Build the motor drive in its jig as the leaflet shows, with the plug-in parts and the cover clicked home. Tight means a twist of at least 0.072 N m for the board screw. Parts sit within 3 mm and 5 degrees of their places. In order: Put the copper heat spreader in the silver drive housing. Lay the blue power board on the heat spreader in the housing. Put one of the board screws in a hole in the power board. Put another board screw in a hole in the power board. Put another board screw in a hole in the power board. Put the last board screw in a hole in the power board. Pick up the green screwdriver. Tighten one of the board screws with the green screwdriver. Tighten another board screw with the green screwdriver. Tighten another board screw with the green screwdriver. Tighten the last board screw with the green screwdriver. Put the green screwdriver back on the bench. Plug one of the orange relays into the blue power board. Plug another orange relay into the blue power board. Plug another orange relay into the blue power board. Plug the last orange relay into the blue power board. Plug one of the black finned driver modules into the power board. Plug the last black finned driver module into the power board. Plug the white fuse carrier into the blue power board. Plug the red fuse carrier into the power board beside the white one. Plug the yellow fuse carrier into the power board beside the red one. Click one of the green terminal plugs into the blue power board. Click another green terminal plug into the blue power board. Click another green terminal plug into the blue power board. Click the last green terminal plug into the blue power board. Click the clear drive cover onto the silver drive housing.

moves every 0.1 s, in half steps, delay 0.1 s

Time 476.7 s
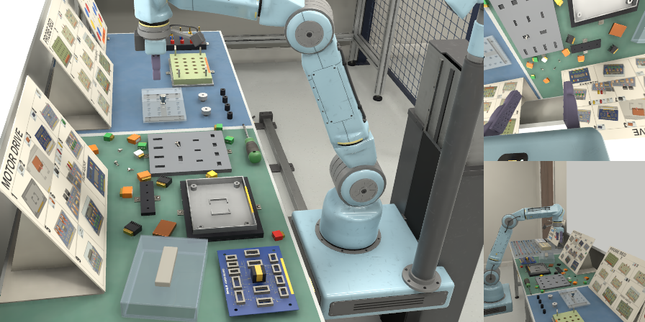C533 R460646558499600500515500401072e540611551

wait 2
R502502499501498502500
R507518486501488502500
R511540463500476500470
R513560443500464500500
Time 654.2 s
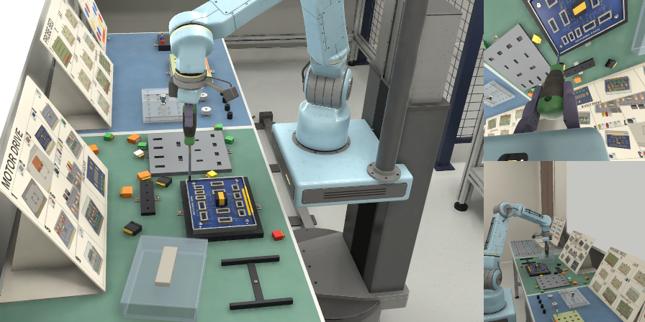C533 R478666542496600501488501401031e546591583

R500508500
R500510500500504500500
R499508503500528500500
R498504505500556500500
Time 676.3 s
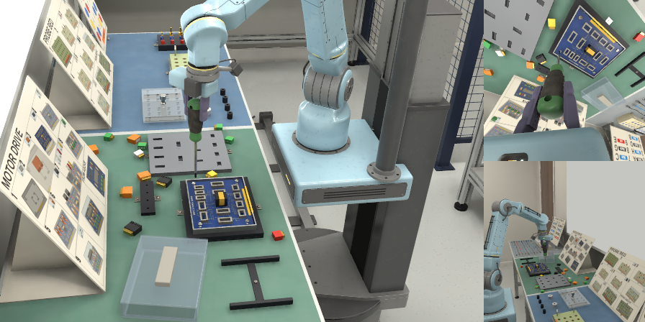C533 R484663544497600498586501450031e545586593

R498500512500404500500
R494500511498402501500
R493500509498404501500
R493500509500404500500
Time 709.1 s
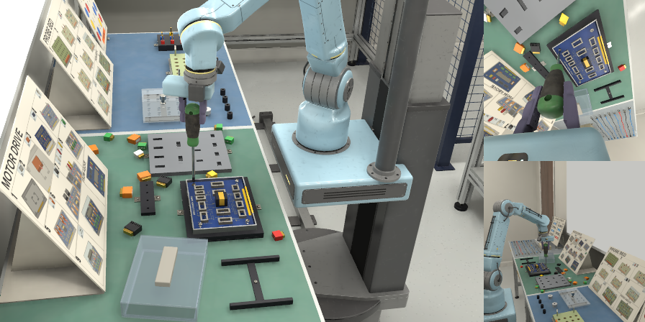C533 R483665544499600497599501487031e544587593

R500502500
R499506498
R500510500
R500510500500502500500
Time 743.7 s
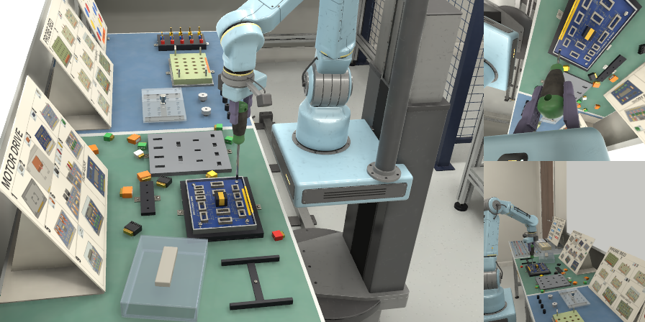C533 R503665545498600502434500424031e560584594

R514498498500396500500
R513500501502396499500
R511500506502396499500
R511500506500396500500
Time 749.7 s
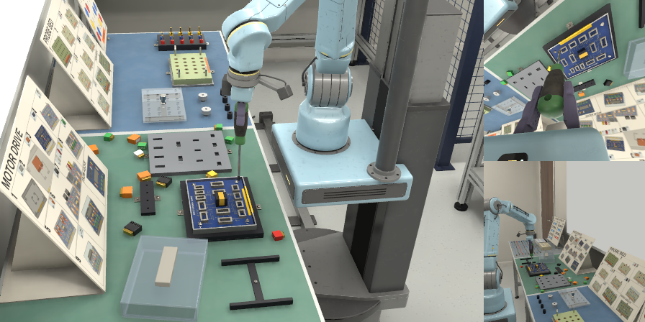C533 R506663538497600500495500400031e560584594

R518500471500396500500e494502496
R514500477500396500500e493502499
R514500477500396500500
R512500478500396500500
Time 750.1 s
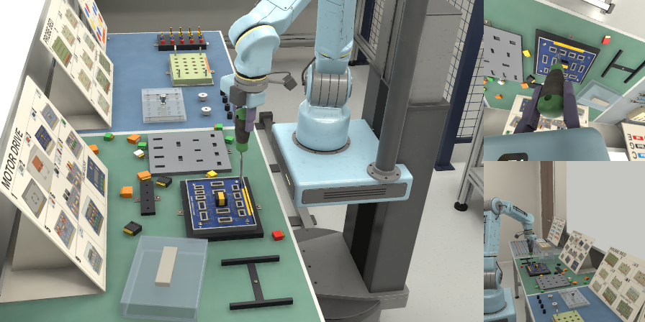C533 R509663532497600499568501427031e559585593

R509498479500394500500
R505500481500398500500
R504500479498400501500
R502500480498402501500
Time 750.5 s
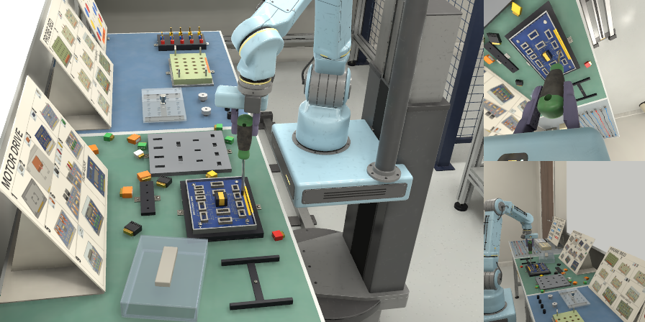C533 R511663527499600498600501498031e556585592

R499498481500402500500
R495500478500402500500e487508484
R495500476500400500500e485508480
R496500474500400500500e482510482
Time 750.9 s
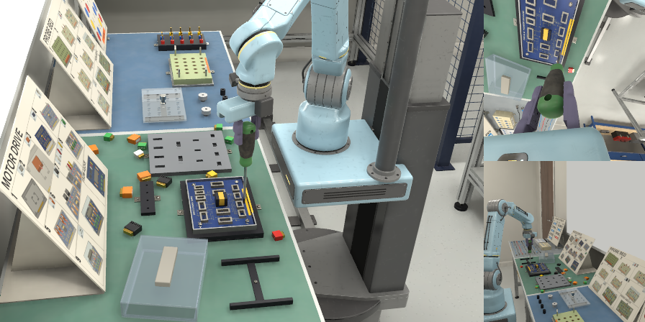C533 R511663523501600498575501567031e552587589

R493500473500398500500
R492500471499398498500
R492500471499398498500
R491504478500408500500
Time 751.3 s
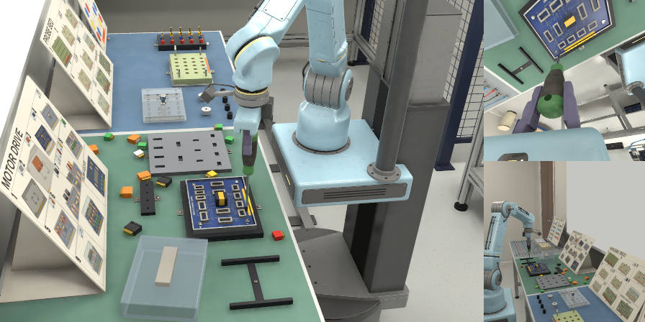C533 R510663516502600499508501600031e547589585

R493506488500432500500
R496504495498458501500
hold
R502500499500496500500
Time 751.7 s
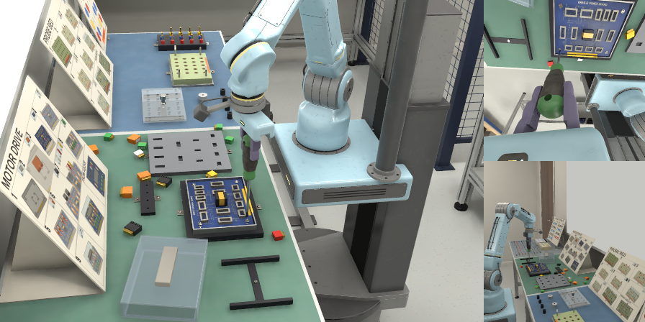C533 R508664513502600500456501590031e543591583

hold
hold
hold
R500502500499500498500
R500506500
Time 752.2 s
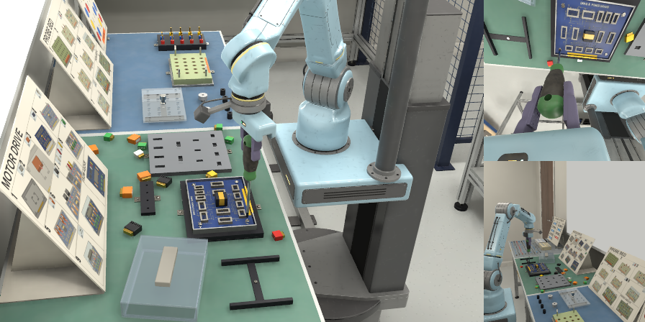C533 R508664513502600500454501589031e543592583

R500508500
R500508500
R500508500
R501508502500508500500
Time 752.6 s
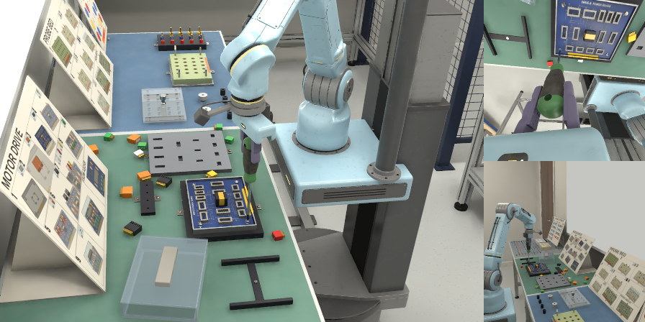C533 R509665513503600500454501589031e542592583

R505506502500544500500e516498496
R510504502500582500500
R513504501500598500500
R513504501500600500500
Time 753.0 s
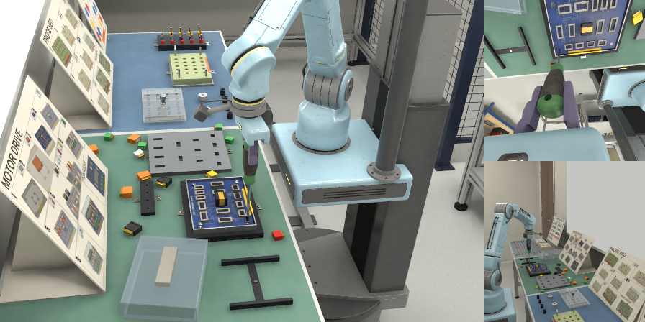C533 R509666513503600499475501597031e545591582

R512504497500600500500
R513504495500598500500
R512504493500600500500e528500489
R510504492500600500500e531502485
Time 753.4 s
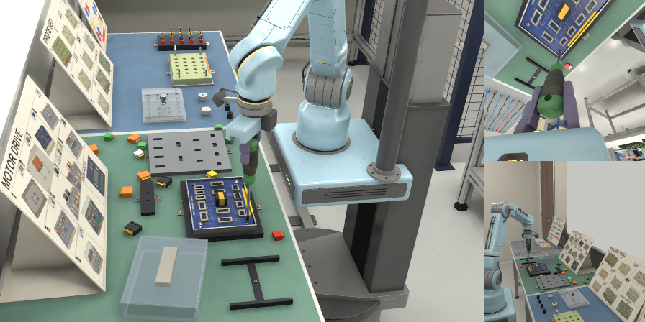C533 R512666513502600497556501583031e549590582

R508504488500602500500
R505504487500604500500
R504504488500602500500
R501504487500604500500
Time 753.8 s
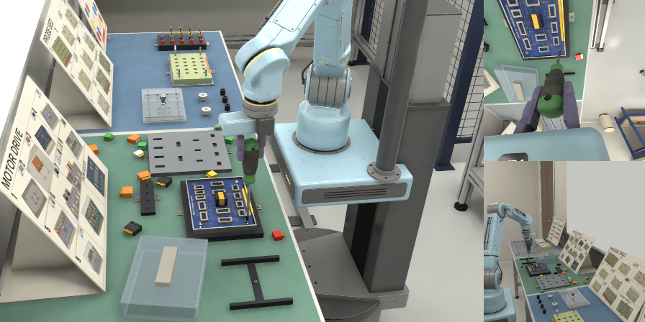C533 R514666511499600497598501520031e555591579

R498504486500610500500e526514470
R494506485502612499500e529518466
R493506488502612499500
R490506491500612500500
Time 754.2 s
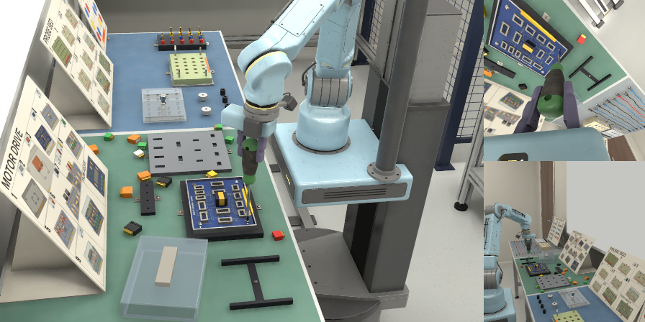C533 R514666508498600497582501443031e560594574

R488506492501614502500
R487506495502612499500e525526461
R486506497502616499500
R487506501503614501500
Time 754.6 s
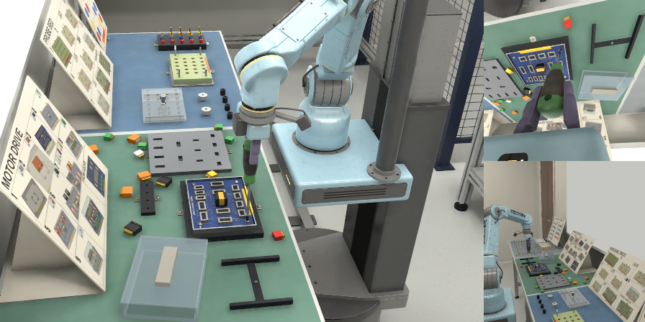C533 R512666507497600499521500402031e565598567

R486506504502614499500
R488506507502614499500e524532464
R489506509502614499500e528534463
R492506512503614501500e527534465
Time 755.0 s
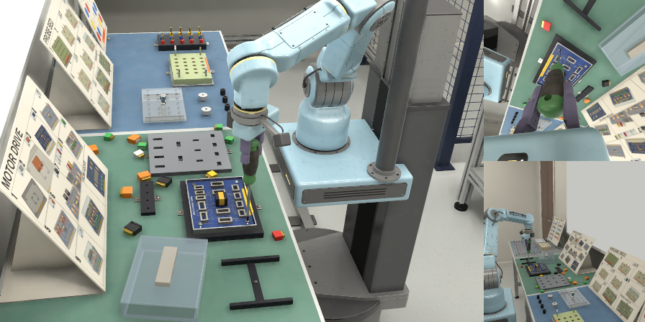C533 R508666507499600502432500427031e570604560

R495506513502616499500e527536467
R497506514502614499500
R502506514503614501500
R504506514503614501500
